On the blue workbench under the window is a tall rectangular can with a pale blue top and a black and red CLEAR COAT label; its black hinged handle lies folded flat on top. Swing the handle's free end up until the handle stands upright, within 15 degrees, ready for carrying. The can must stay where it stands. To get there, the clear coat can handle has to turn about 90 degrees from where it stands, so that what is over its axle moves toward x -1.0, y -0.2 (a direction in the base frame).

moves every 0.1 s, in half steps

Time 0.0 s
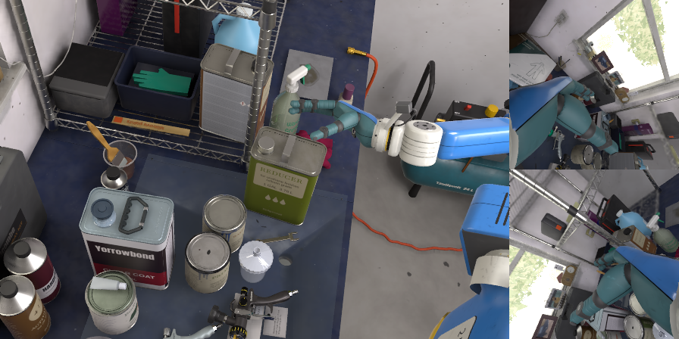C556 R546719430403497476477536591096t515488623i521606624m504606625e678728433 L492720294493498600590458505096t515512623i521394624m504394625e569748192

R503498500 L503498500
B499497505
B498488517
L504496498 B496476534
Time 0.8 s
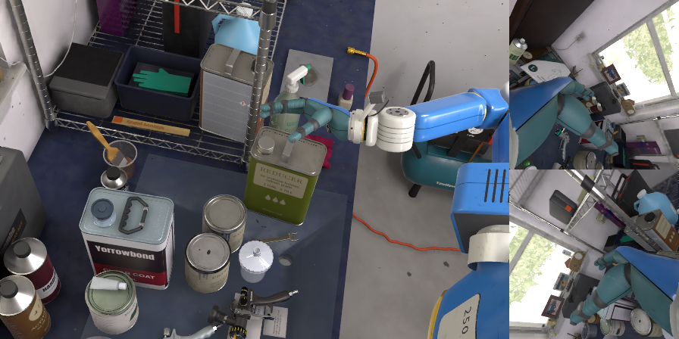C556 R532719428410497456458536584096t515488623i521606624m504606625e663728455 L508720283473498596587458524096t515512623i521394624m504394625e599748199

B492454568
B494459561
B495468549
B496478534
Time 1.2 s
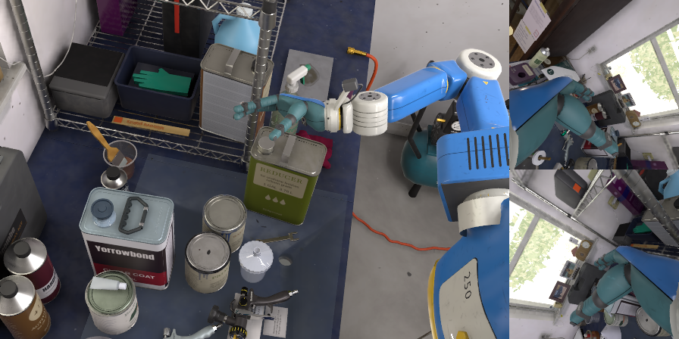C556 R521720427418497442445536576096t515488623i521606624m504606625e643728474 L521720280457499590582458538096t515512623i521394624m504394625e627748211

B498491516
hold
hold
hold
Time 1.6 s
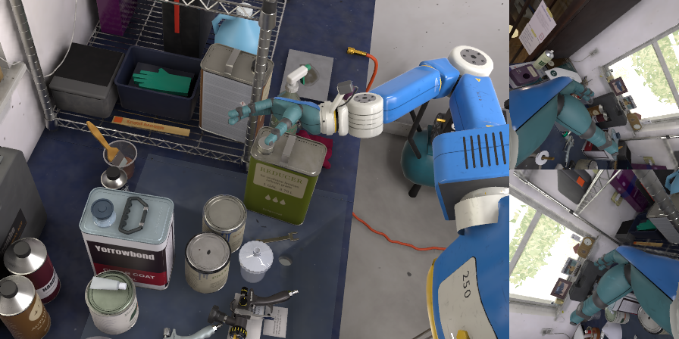C556 R520719423419498441444536575096t515488623i521606624m504606625e639728477 L522721276456498590582458539096t515512623i521394624m504394625e632748213

hold
hold
hold
R503498505m500499500 L503496505 B500500500
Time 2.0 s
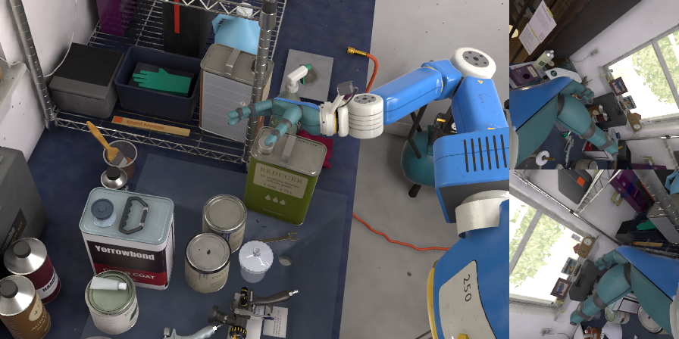C556 R520719424419498441444536575096t515488623i521606624m504606625e640728476 L522720277456498590582458539096t515512623i521394624m504394625e631748213

Ri498500500m500488501
R503496497i496500500m500457488 L503498497
Ri495500500m501442464
Rm502458455
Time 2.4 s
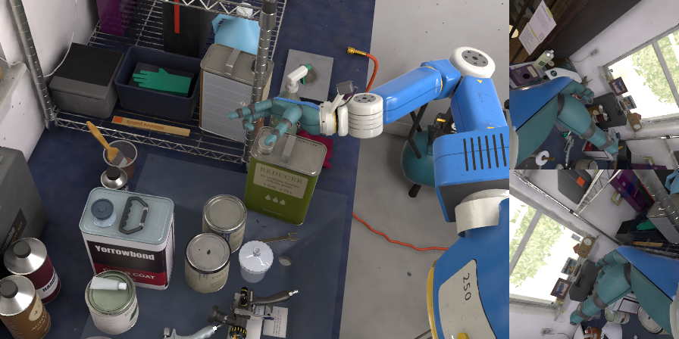C556 R520719423419498441444536575076t515488623i517605624m505553601e640728476 L522721277456499590582458539096t515512623i521394624m504394625e632748212

Ri498500500m502482466
Rm501496486
Rm500498493
Rm500499495
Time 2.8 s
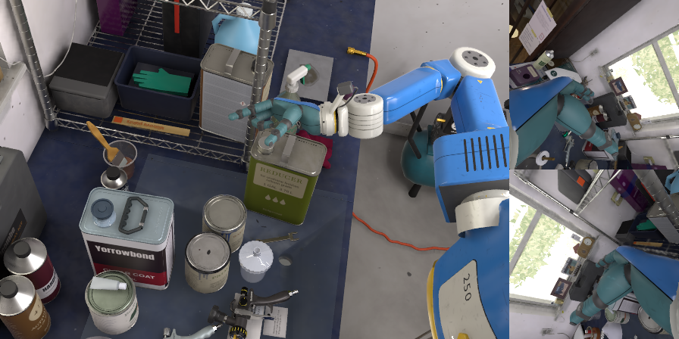C556 R520719423419498441444536575072t515488623i516605624m506544576e640728476 L522720277456499590582458539096t515512623i521394624m504394625e632748212

R500498500503498500500t500510501i500490501
R493502499506496500500t500512501i500489501m500500499
R480506499513492498500t500513500i500487499
R466512500519488496500t500510496i499487489
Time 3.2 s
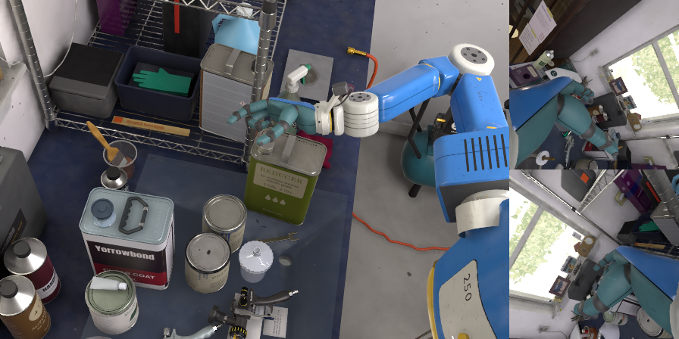C556 R517721423421502438442532575050t515501624i516590624m506544574e639726477 L522720277456498590582458539096t515512623i521394624m504394625e632748212

R454516498526484494500t500511490i500485483e457456508
R444522498531480492500t501512484i501489486e451452508
R437526497533478492500t501510486i502490493e441450505
R436528498533478492500t501512492i502490498e438442502
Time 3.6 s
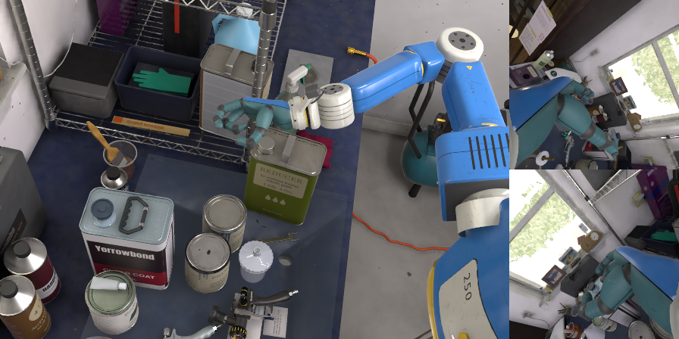C556 R506726422431519430433521572027t517516608i517574608m506544574e629716478 L522721277456499590582458539096t515512623i521394624m504394625e632747212

R439528495533478492500t500510497i500494499e430436496
R441524495533478492500t500505499i500496500e433434493
R447524497533480492500e438456492
R448528500533480492500e440492494
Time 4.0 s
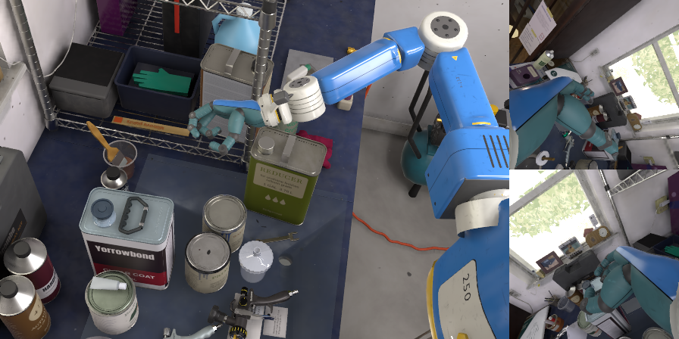C556 R495733421442538428424509565018t517523606i517568608m506544574e617706477 L522721277456499590582458539096t515512623i521394624m504394625e632748212

R446530499533480492500t500501500
R443534496533478492500t500502500
R441538495536478491500
R443540493536476491500t500501499i500497499m500500499
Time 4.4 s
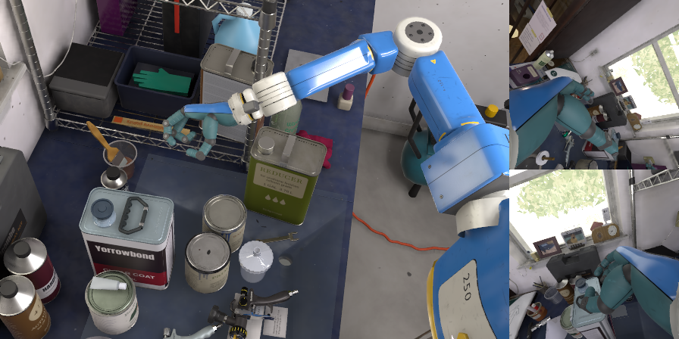C556 R484741421455557431416500554016t517525606i517568608m506544574e604709475 L522720277456499590582458539096t515512623i521394624m504394625e632748212

R445540490536476491500t500501500i500499500m501500500
R448540490536476491500m501500500
R450542491536476491500i500501500m500500501
R451546493538476493500
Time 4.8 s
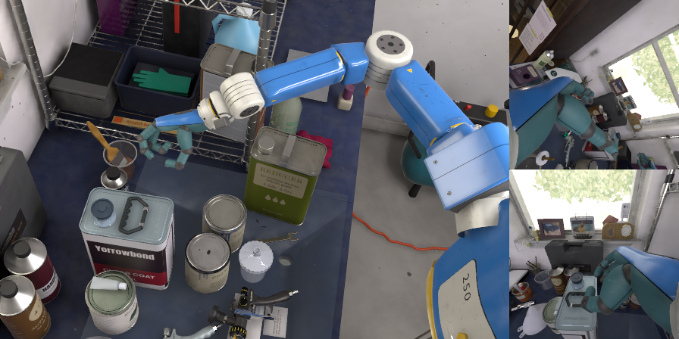C556 R474750420470574440408495539014t517526606i517567608m507543574e590716471 L522720277456499590582458539096t515512623i521394624m504394625e632748212

R452548491538478493500
R455552491538478493500
R458552494535478493500
R465550494532480493500
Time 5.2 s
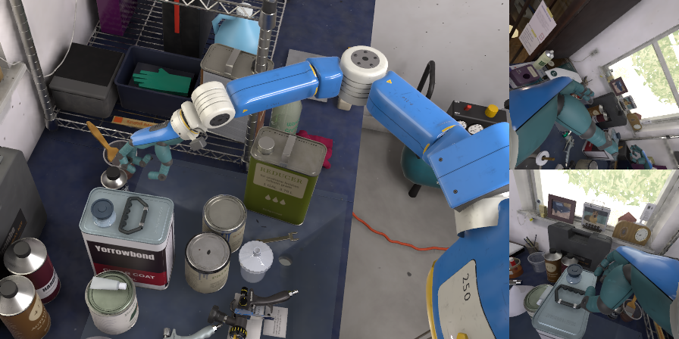C556 R465761419482588456403492523014t517526606i517568608m506543575e578721464 L522721277456499590582458539096t515512623i521394624m504394625e632748212

R473544495529482493500
R480534496524486494500
R484530497519488496500
R490522497514490499500
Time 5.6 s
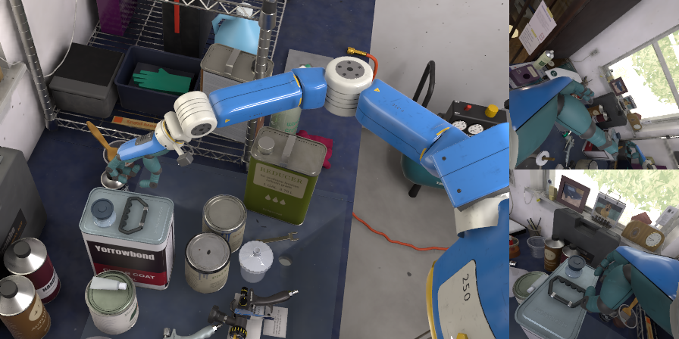C556 R461769418490594468401493513014t517526606i517568608m506543575e570723458 L522721277456499590582458539096t515512623i521394624m504394625e632748212

R494516498511494499500
hold
hold
hold
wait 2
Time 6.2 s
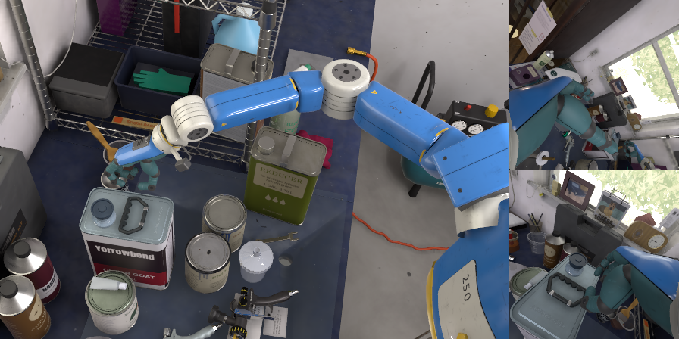C556 R460771418490595472401493511014t517526606i517568608m506543575e569724456 L522720277456499590582458539096t515512623i521394624m504394625e632748212

hold
R504494501
hold
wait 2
R497514495498500493500
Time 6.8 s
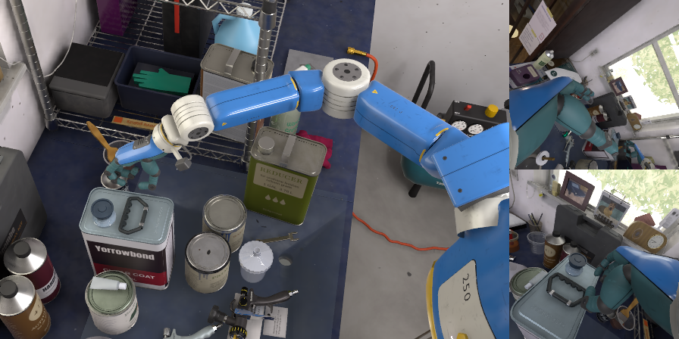C556 R460770418490595472401493511014t517526606i517568608m506543575e569723456 L522720277456499590582458539096t515512623i521394624m504394625e632748212

R489534491497500485500
R485550487497502479500
R485550487498504480500
R489544488499504483500
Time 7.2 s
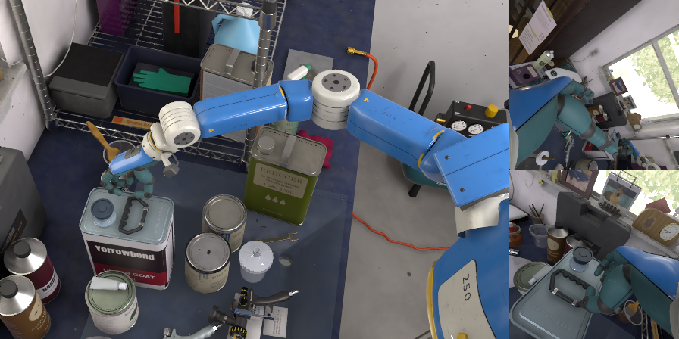C556 R458779416501595470401505512014t517526606i517568608m506543575e563726450 L522721277456499590582458539096t515512623i521394624m504394625e632748212

R495532490499502489500
R501520493498500493500
R504514495500500497500t501505500i500495500
R504508498
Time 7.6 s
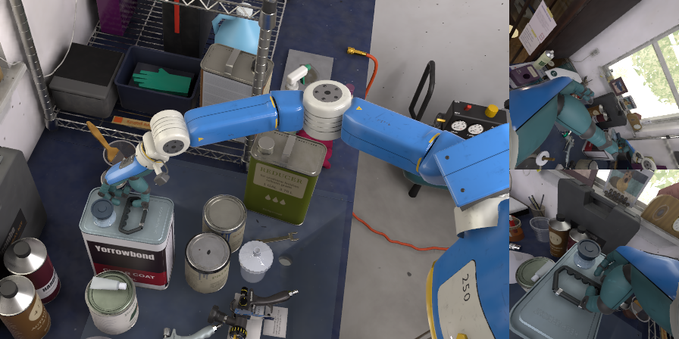C556 R457784415507595469401511512013t517527606i517567608m506543575e560728445 L522721276456499590582458539096t515512623i521394624m504394625e632748212

R504506498i501495500
Ri501495500
Rt500502500i500495500
Rt500503500i500495500
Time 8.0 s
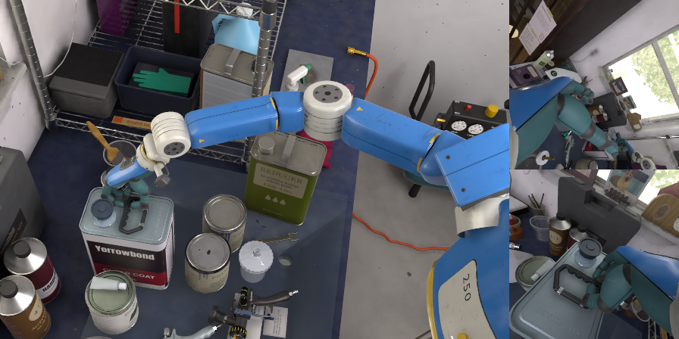C556 R458785414507595470401511512006t517530607i518560608m506543575e560729445 L522720276456498590582458539096t515512623i521394624m504394625e632748212

Rt500504499i500495500
Rt500504499i500495500
Rt500504500i500495500
Rt500503500i500500501
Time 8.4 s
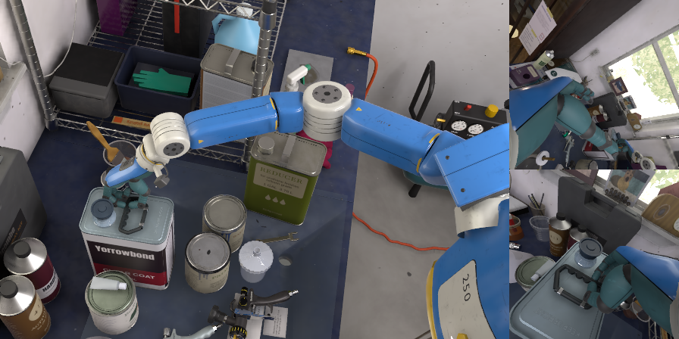C556 R457785414506595470401511513000t517535606i519554608m506543575e560729445 L522721276456498590582458539096t515512623i521394624m504394625e632748212

Rt500499500i500499500
Rt501502498i501496498m500500498
R504498501t501506496i501493495m500500497
R504494501500500503500t501507496i502492495m500500497
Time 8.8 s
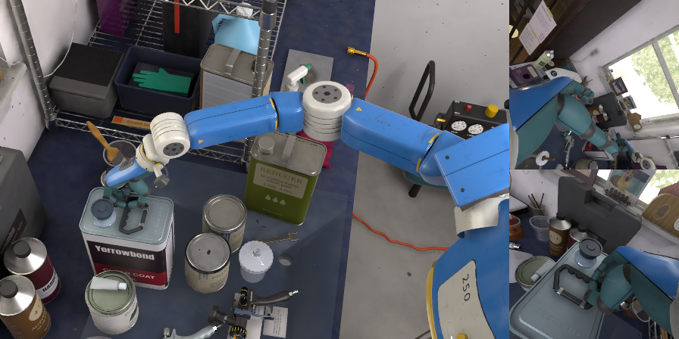C556 R457785414507595470401511513000t518536605i519554607m506544572e560729445 L522721276456499590582458539096t515512623i521394624m504394625e632748212

R507486501500500506500t501507497i502492496m500500497
R507480501501500508500t500506498i501493497m500500497
R508476499501500511500t500505498m500500497
R513474498503500515500t500506497i500492496m500500497
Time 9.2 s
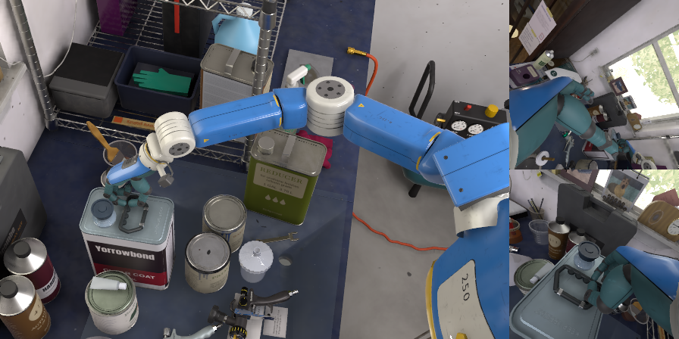C556 R458782414501595470401505513000t518536606i519554608m506544569e562728448 L522721277456499590582458539096t515512623i521394624m504394625e632748212

R517470499503500518500t501507496i502492495m500500497
R523470498502500520500m500500497
R525472498502500520500m500500497
R529476496502498520500m500500497
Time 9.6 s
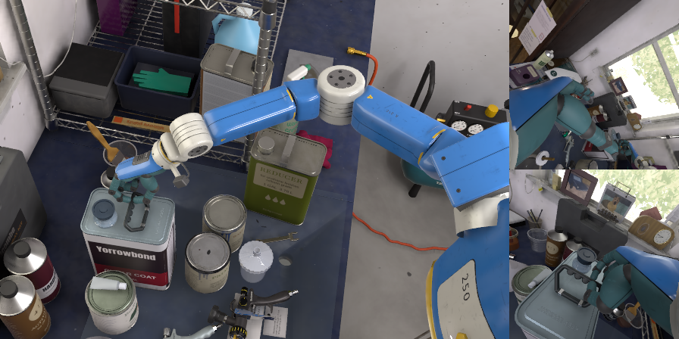C556 R461777414488595472401492513000t518535606i521554607m506544565e568726454 L522720277456499590582458539096t515512623i521394624m504394625e632748212

R531480495503498518500m500501498
R531486495503500518500
R528490495503500515500
R525494495501500514500
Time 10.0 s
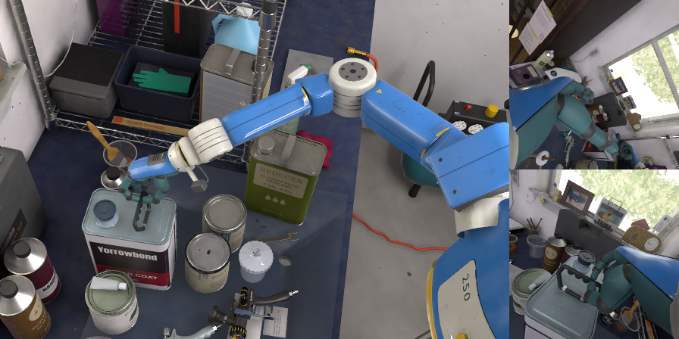C556 R465775413478594473403480513000t518535607i521553607m506545563e574726460 L522720277456499590582458539096t515512623i521394624m504394625e632748212

R519496496501498508500
hold
hold
hold
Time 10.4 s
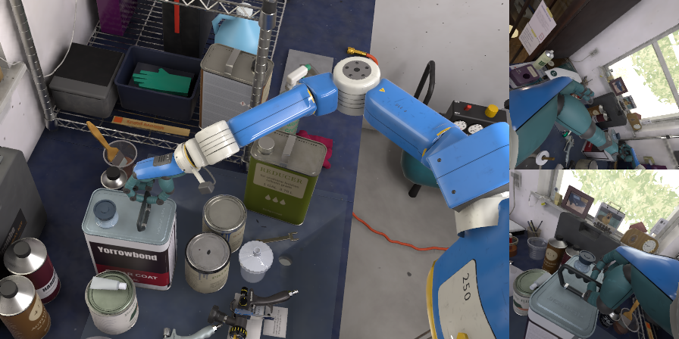C556 R467775413475593473403478512000t518535607i521553607m506545563e576727462 L522720277456499590582458539096t515512623i521394624m504394625e632748212

R503496500t501507496i499494497
R504492501t500502499i499498499
Rt500499500i500501500
R506488502t500496500i501503500
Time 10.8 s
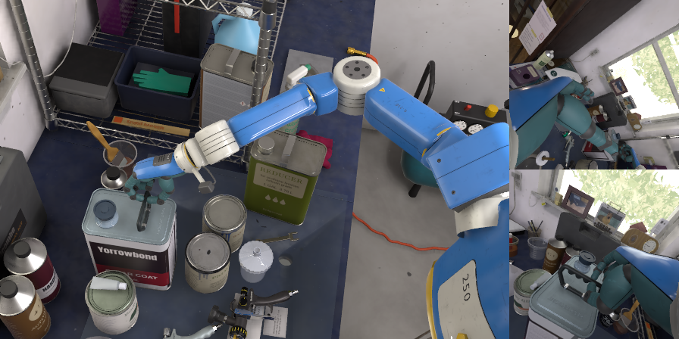C556 R467775413475593473403478512001t517533607i520554607m506545563e577726462 L522721276456499590582458539096t515512623i521394624m504394625e632748212

R507484504t500495500i501505500
R508476506t500490501i500513501m500499505
R514462509t500495501i498511501m500500506
R521446512t500498499i497508500m500500506
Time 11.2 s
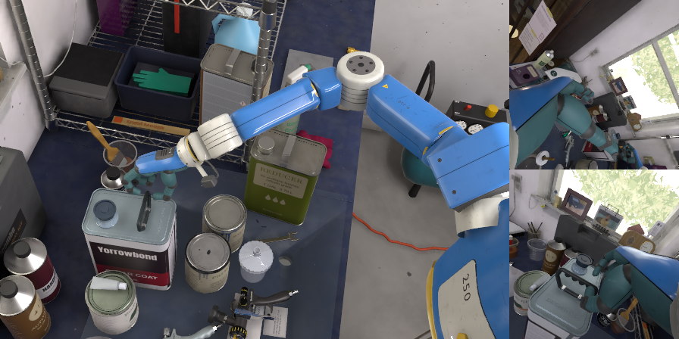C556 R468770414475593473403478512015t517525608i520566608m506544568e578724463 L522720277456499590582458539096t515512623i521394624m504394625e632748212

R535426514m500500506
R548414514i498501500
R555416510m500500503
R554428507
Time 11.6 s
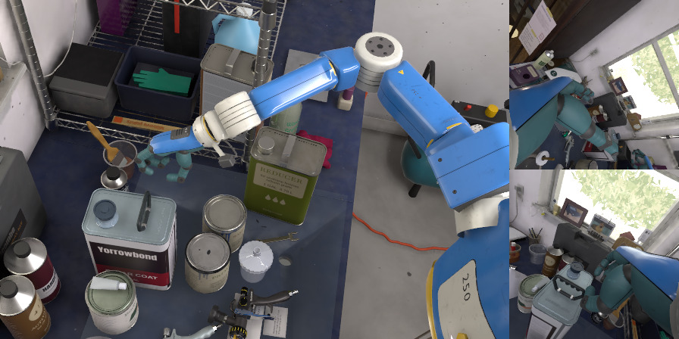C556 R477755417475593474403478512015t518526606i517568608m506544573e585715468 L522720277456498590582458539096t515512623i521394624m504394625e632748212

R544448503
R533464502
R518482500
hold
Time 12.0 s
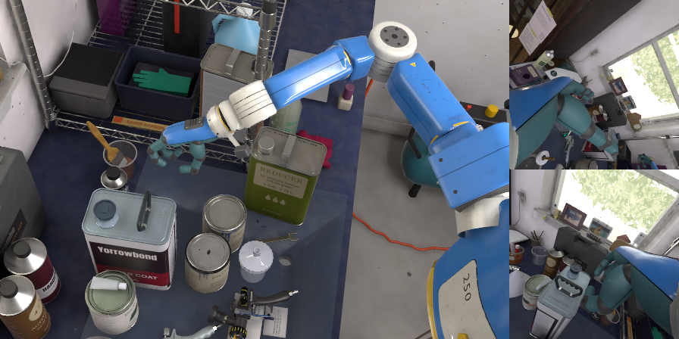C556 R482749417475593473403478512015t518526606i517568608m506544574e590709471 L522720277456498590582458539096t515512623i521394624m504394625e632748212

hold
hold
hold
hold
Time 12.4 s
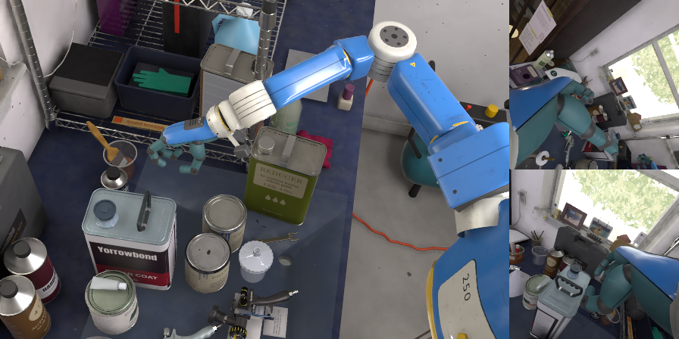C556 R482749417475593473403478512015t518526606i517568608m506544574e590709471 L522720277456499590582458539096t515512623i521394624m504394625e632748212

hold
hold
hold
hold
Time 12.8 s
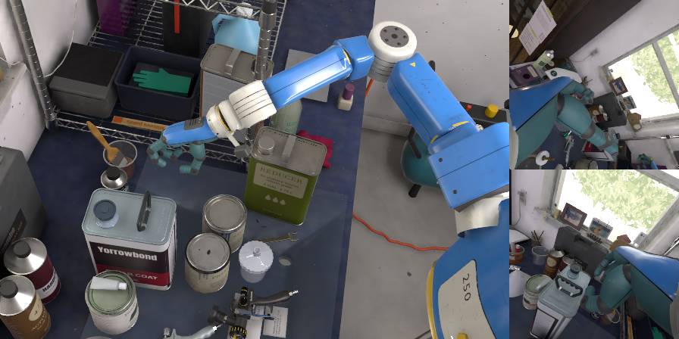C556 R482749417475593473403478512015t518526606i517568608m506544574e590709471 L522720277456499590582458539096t515512623i521394624m504394625e632748212

done
